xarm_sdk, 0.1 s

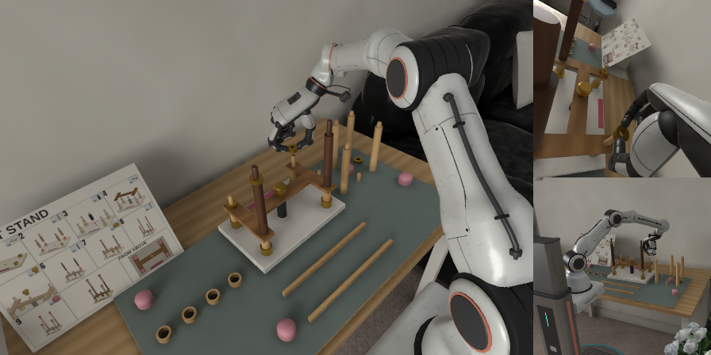R 700 -205 181, 2 2 -100, 46 89 3, 12, tips 25 42 155, 25 88 157, 9 64 89, -14 60 80, -31 59 73. Base. Camera 84 351 781, 62 -45 -65, -65 -76 -9
arm.set_servo_cartesian([700.3, -205.3, 181.1, 178.4, 0.2, 152.3])
arm.set_gripper_position(77)
arm.move_thumb(24.6, 42.2, 154.6)
arm.move_index(25.1, 88.2, 156.7)
arm.move_middle(9.4, 63.5, 88.6)
arm.move_ring(-14.5, 60.2, 80.0)
arm.move_little(-31.0, 59.2, 72.7)
base.move(0.0, 0.0, 0.0)

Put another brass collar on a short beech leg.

arm.set_servo_cartesian([700.1, -205.8, 176.0, 178.0, 0.2, 152.3])
arm.set_gripper_position(0)
arm.move_thumb(25.2, 47.8, 152.9)
arm.move_index(26.0, 82.5, 154.5)
arm.move_middle(9.4, 63.6, 88.5)
arm.move_ring(-14.8, 60.7, 79.8)
arm.move_little(-30.4, 59.2, 72.6)
base.move(0.0, 0.1, 0.0)
